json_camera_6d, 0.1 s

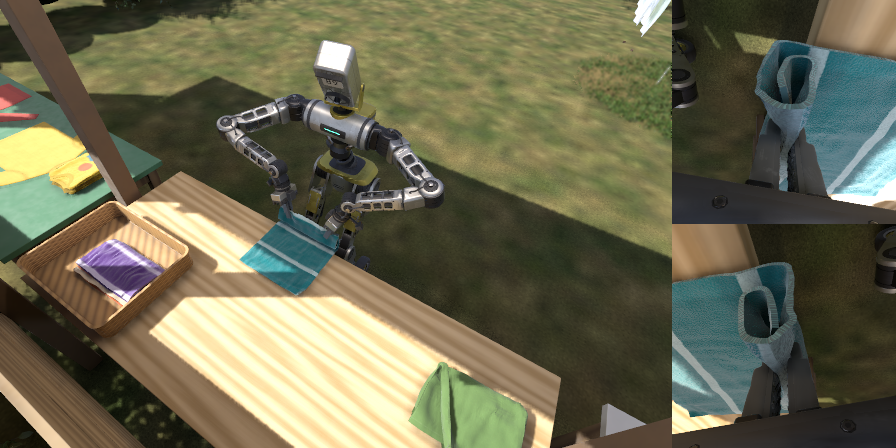R -197 -41 1438, 16 85 50, 51 -51 69, 7. L -34 43 1377, -40 58 71, -51 50 -70, 8. Base. Camera 1936, 6 -66 -75
{"right": {"position": [-0.197, -0.041, 1.438], "rotation": [-0.844, -0.149, 0.516, 0.513, -0.507, 0.693], "gripper": 0.007}, "left": {"position": [-0.034, 0.043, 1.377], "rotation": [0.760, 0.641, -0.102, -0.514, 0.499, -0.698], "gripper": 0.008}, "base": [0.000, 0.000, 0.000]}

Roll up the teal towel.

{"right": {"position": [-0.201, -0.036, 1.431], "rotation": [-0.820, -0.175, 0.545, 0.527, -0.602, 0.601], "gripper": 0.006}, "left": {"position": [-0.038, 0.047, 1.371], "rotation": [0.784, 0.616, -0.077, -0.530, 0.601, -0.598], "gripper": 0.007}, "base": [0.000, 0.000, 0.000]}
